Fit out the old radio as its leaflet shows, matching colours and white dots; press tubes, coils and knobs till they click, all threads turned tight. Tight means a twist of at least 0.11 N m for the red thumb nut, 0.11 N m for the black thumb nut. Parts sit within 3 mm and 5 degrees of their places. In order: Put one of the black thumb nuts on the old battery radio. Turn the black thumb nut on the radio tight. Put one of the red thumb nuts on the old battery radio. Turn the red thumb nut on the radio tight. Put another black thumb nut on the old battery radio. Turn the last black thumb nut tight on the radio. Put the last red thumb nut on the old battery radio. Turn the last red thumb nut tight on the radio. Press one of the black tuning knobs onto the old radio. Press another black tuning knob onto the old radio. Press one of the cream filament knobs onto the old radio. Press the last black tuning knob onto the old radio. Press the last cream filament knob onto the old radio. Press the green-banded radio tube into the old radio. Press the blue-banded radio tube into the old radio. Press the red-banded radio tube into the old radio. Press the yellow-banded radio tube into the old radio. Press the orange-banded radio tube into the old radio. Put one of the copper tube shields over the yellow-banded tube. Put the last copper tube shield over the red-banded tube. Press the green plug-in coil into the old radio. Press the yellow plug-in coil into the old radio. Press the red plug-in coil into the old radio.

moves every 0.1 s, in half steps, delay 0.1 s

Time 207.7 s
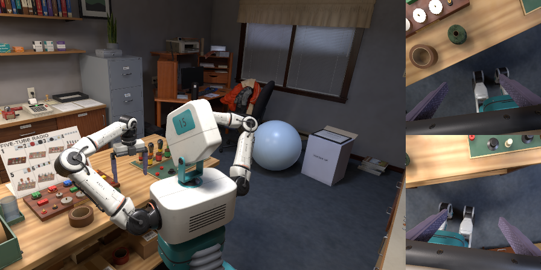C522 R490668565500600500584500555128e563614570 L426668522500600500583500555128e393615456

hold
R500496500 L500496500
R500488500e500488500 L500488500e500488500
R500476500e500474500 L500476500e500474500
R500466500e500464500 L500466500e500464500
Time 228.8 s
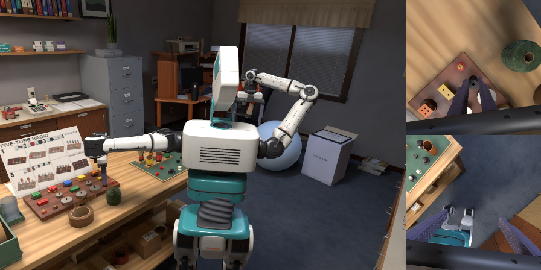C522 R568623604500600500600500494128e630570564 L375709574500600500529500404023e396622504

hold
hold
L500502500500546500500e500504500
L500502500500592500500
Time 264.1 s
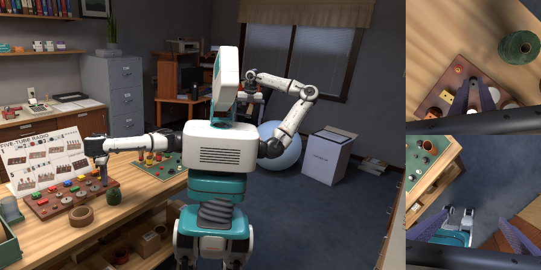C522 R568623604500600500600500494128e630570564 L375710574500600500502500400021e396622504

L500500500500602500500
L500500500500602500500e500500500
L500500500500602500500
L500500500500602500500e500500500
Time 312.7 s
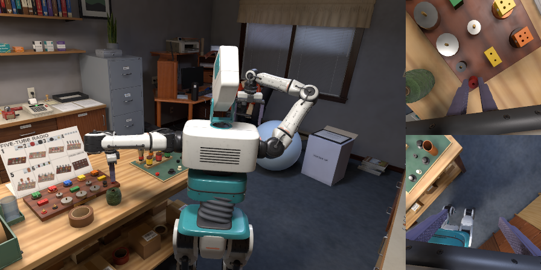C522 R568623604500600500600500494128e630570564 L383710583500600500469500595024e393621512

hold
hold
L500500500500530500500e500504500
L500500500500554500500
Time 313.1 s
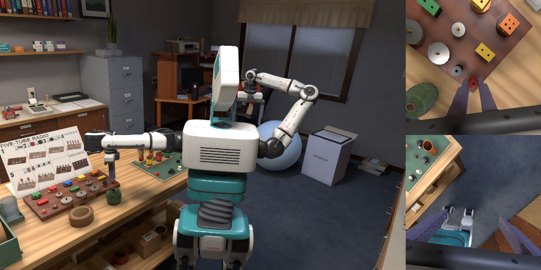C522 R568623604500600500600500494128e630570564 L383710583500600500486500599023e393620512

L500500500500538500500
L500500500500512500504
hold
hold
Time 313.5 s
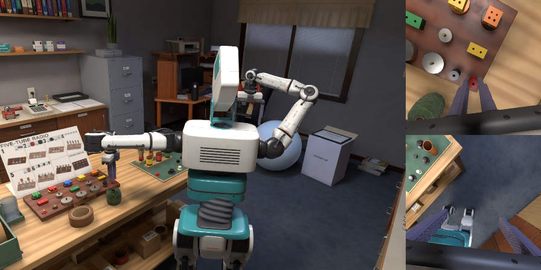C522 R568623604500600500600500494128e630570564 L383710583500600500511500599021e393621512

hold
hold
hold
L500500500500502500517
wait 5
L500486500
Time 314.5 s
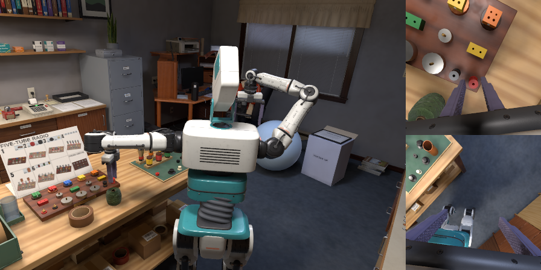C522 R568623604500600500600500494128e630570564 L383711583500600500512500599038e393621512

L500460502
L513444511500498500500e501506494
L533442529500494500500
L553456547500490500500
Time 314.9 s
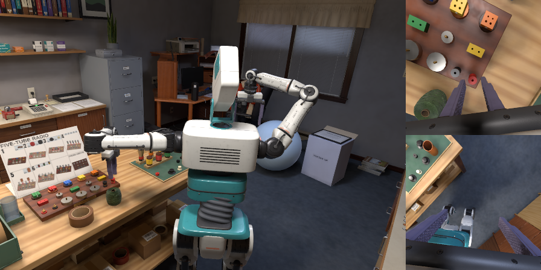C522 R568623604500600500600500494128e630570564 L384703584500600500512500599038e393621511

L568480562498486500500
L577498569498486500500
L579502571500486498500
L579500569502486498500
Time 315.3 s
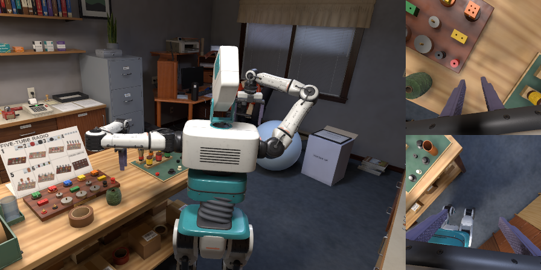C522 R568623604500600500600500494128e630570564 L398697597499600500503500600038e390622523

L579500569502486500500
L579502571500486500500
L577500571500486500500
L577500571500486500500
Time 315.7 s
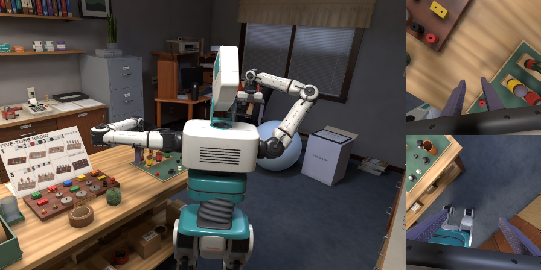C522 R568623604500600500600500494128e630570564 L416697613500600500492500600038e389625543

L577500569502486500500
L579500569502486500500
L579500571502486498500e537506593
L577500571502486498500e542502589
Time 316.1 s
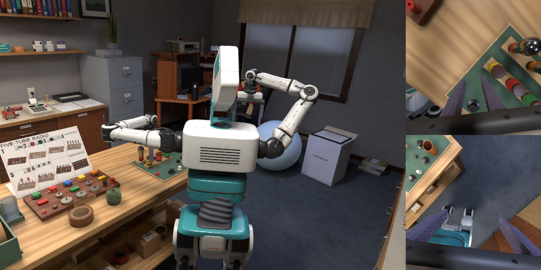C522 R568623604500600500600500494128e630570564 L433697628500600500481500598038e394629564

L577500571502486500500e548504584
L577502569502486500500
L577500569502486500500
L577502569502486500500
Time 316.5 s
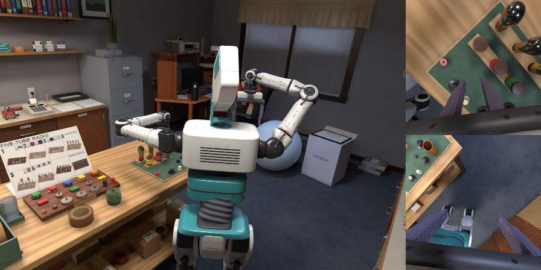C522 R568623604500600500600500494128e630570564 L450698644500600500470500595038e405630584

L577504569502486500500
L566520560502488500500
L546544544502492500500
L526558526502496500500
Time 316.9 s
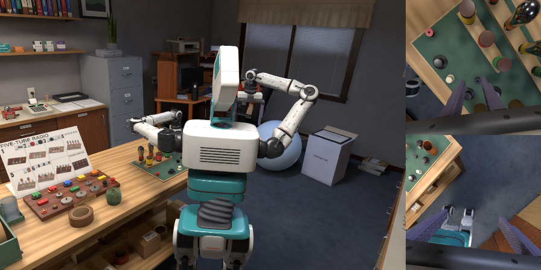C522 R568623604500600500600500494128e630570564 L467699658500600499460501592038e421632599

L509556511
L500538502
L500516500
L500504500
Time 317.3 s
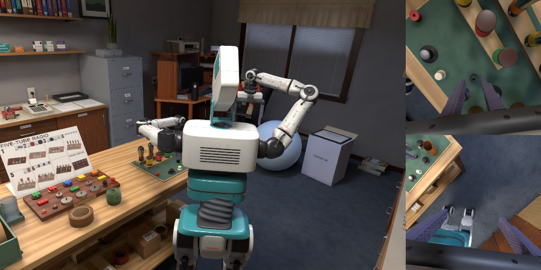C522 R568623604500600500600500494128e630570564 L470710662500600500458500591038e426636602

hold
hold
L498518500
L496534500
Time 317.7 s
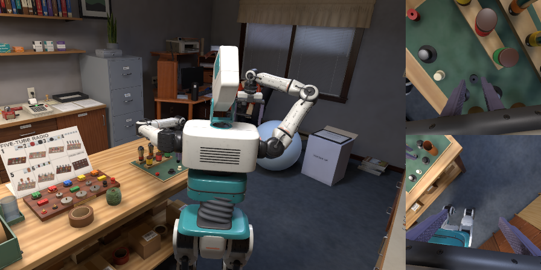C522 R568623604500600500600500494128e630570564 L470711662500600500458500591038e426637602

L496536500
L498528500500498500500
L502516500
L502504500
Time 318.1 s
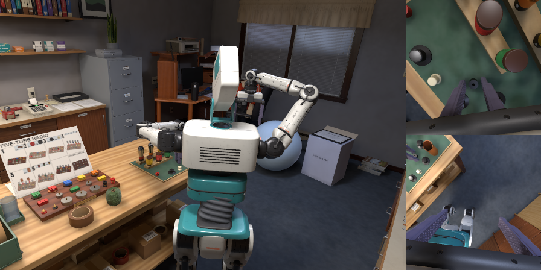C522 R568623604500600500600500494128e630570564 L470718662500600500458500591038e426640601

hold
hold
L500500500500500500462
hold
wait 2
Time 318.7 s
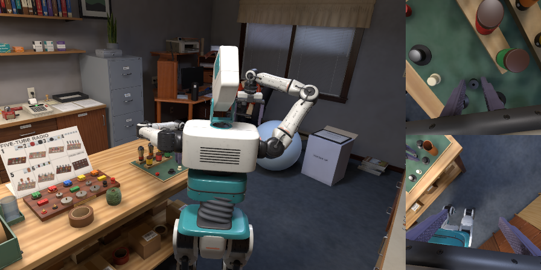C522 R568623604500600500600500494128e630570564 L470719662500600500458500591038e426640601

hold
hold
L500494500
L500472500
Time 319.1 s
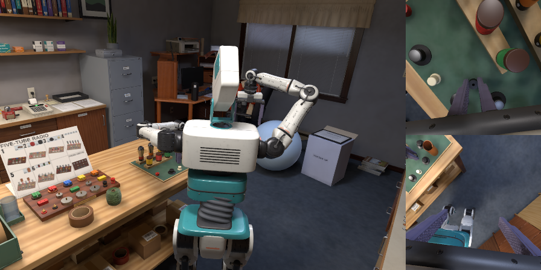C522 R568623604500600500600500494128e630570564 L470719662500600500458500591021e426640601

L498446498
L487428487500492500500
L471426473500482500500
L458450458498474500500
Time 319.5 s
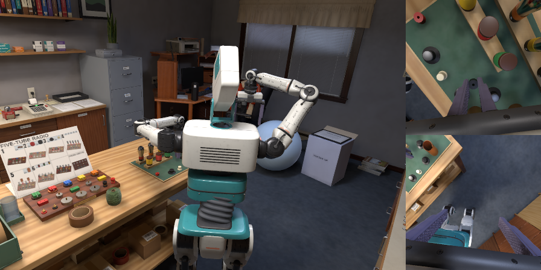C522 R568623604500600500600500494128e630570564 L468706660500600501454499589021e423636600

L447480447498468500500
L443496443498464500500
L442500441498462500500
L444500441498462500500
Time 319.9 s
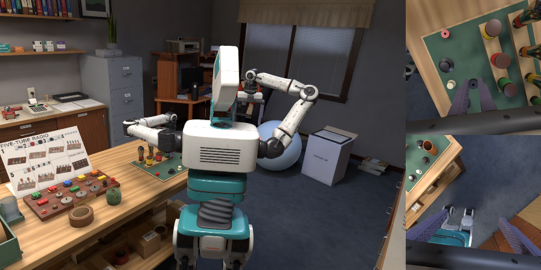C522 R568623604500600500600500494128e630570564 L456701648500600501433499574021e411633591

L444500441498464500500
L442500441498464500500
L442500441498462500500
L442500441500462500500
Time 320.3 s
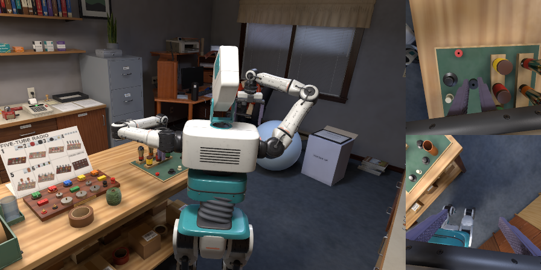C522 R568623604500600500600500494128e630570564 L444701635500600500415500552021e400632577

L442500441500464500500
L442500441498464498500
L445500443498464498500
L443500443500464500500
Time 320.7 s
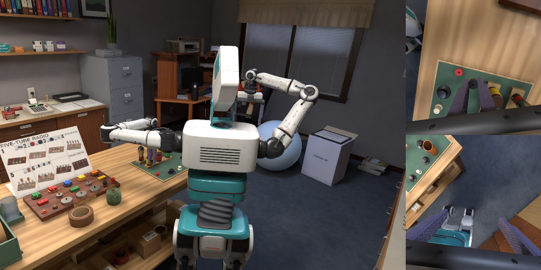C522 R568623604500600500600500494128e630570564 L431701622500600500403500526021e392629560

L442500441500464502500
L442500441498464500500
L442500441498464500500
L442500441498462500500e497486424
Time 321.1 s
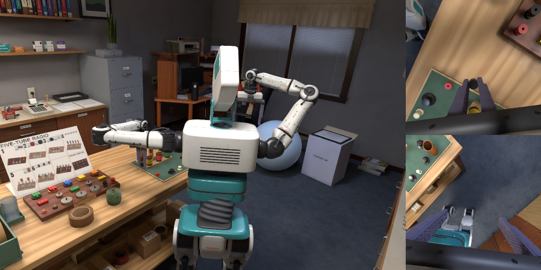C522 R568623604500600500600500494128e630570564 L418701609500600500400500498021e389625542

L444500441498462500500e503488425
L445498443500464500500e507488427
L442500441500464500500e512488429
L442500441500464500500
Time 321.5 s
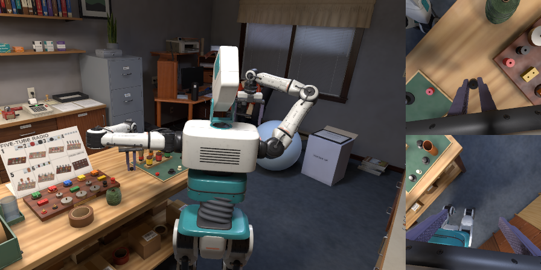C522 R568623604500600500600500494128e630571564 L406701596500600500405500470021e390622525

L443500443498464502500
L443500443498464502500
L442500441500462500500
L442498441500462500500
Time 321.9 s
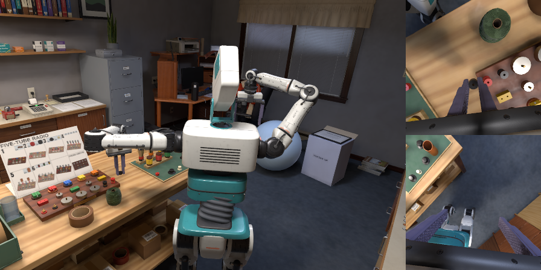C522 R568623604500600500600500494128e630570564 L393701583500600500417500444021e393619511

L442498441500464500500e522496454
L442500441498464500500e520498460
L442500441498464500500e521496462
L442500441500464502500e519498468
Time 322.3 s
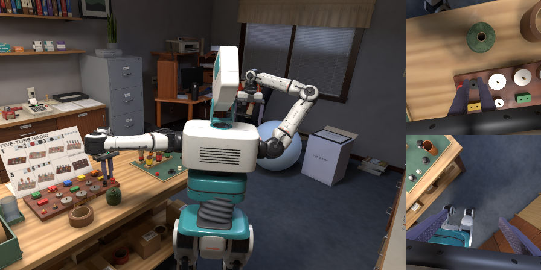C522 R568623604500600500600500494128e630571564 L380701570501600500436500423021e398617500

L443500443500464502500
L443500443500464500500
L443498443500464500500
L442498441498462502500
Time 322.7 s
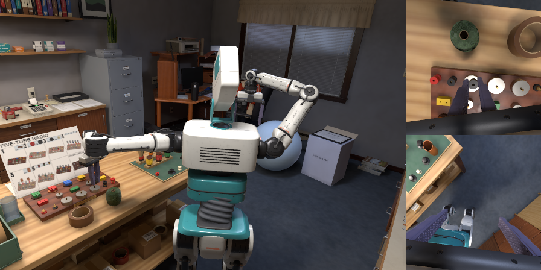C522 R568623604500600500600500494128e630570564 L367701557501600500460501408021e402616494

L444500441498462502500e509502487
L442500441500464502500e507506489
L443500443500464500500e503508494
L443500443498464500500
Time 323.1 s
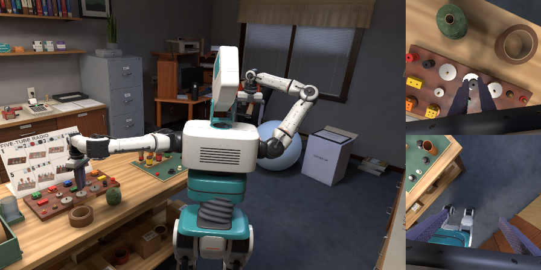C522 R568623604500600500600500494128e630571564 L354701544500600500488500401021e404617491

L443500443498464502500
L442500441500464502500
L442498441500464502500
L445502445498464500500
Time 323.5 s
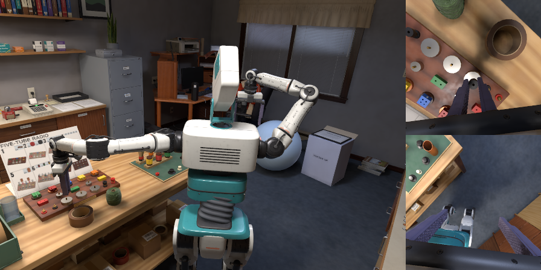C522 R568623604500600500600500494128e630570564 L342701531500600500516500401021e404618491

L449508448498468500500
L467522467500478502500
L484534483500490502500e496522504
L493524495498496502500e496520502
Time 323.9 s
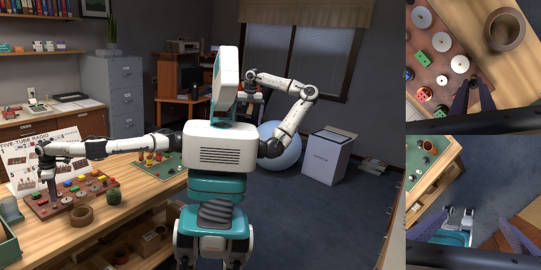C522 R568623604500600500600500494128e630570564 L333704522500600500536500407021e401620495

L498508498e500504500
hold
hold
L500508500
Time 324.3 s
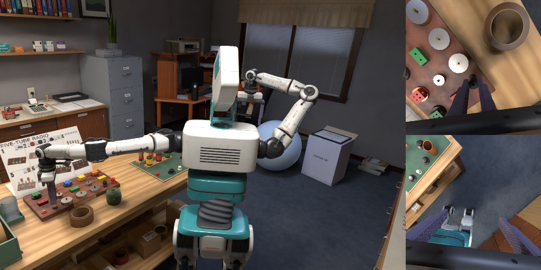C522 R568623604500600500600500494128e630570564 L332706522500600499537500407021e401622495

L500516500
L500516502
L500512502
L500510500
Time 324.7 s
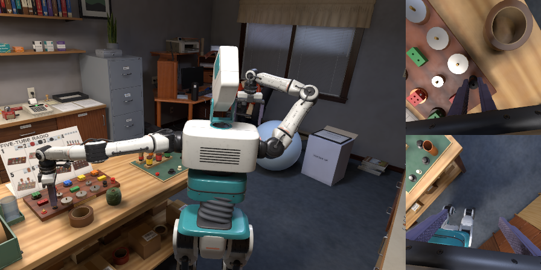C522 R568623604500600500600500494128e630570564 L332709522500600500537500407021e400623496

L500510500
hold
hold
hold
L500504500500546500500
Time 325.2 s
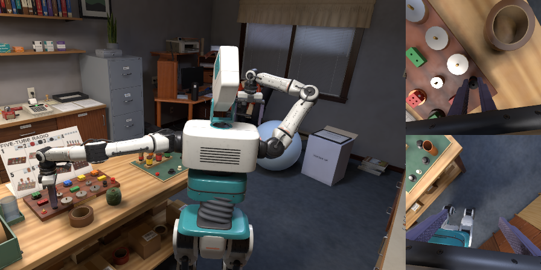C522 R568623604500600500600500494128e630570564 L332710522500600500537500407021e400624496

L500504498500592500500e502510496
L500504500500608500500
L500504500500608500500
L500504500500608500500e498508498
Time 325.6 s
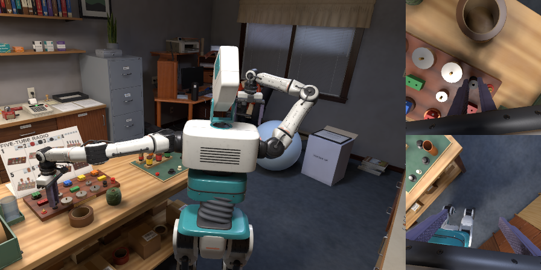C522 R568623604500600500600500494128e630570564 L332710522500600500483500401021e401625496

L500504500500608500500
L500504500500608500500e500508500
L500504500500610500500
L500502500500610500500e498512500
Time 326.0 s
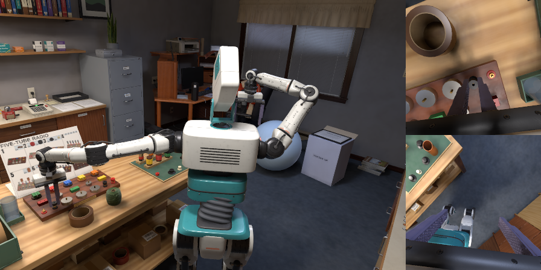C522 R568623604500600500600500494128e630571564 L332710522500600500417500444021e401626495

L500502500500608500500
L500502500500608500500
L500502500498610500500
L502502500500608500500e502506498
